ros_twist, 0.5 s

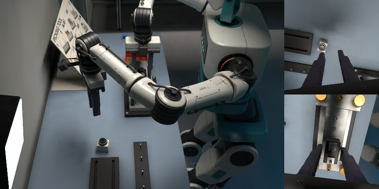R 376 36 151, 0 0 -100, -99 -14 0, 48. L 519 280 180, 0 0 -100, 46 -89 0, 34. Base. Camera 301 1118 981, 5 -76 -65, -100 -8 2

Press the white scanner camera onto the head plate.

right_twist: {linear: {x: 0.006, y: -0.026, z: 0.067}, angular: {x: 0.00, y: 0.00, z: 0.00}}
right_gripper: {position: 0.048}
left_twist: {linear: {x: -0.015, y: 0.019, z: -0.048}, angular: {x: 0.00, y: 0.00, z: -0.28}}
left_gripper: {position: 0.062}
cmd_vel: {linear: {x: 0.000, y: 0.000}, angular: {z: 0.000}}
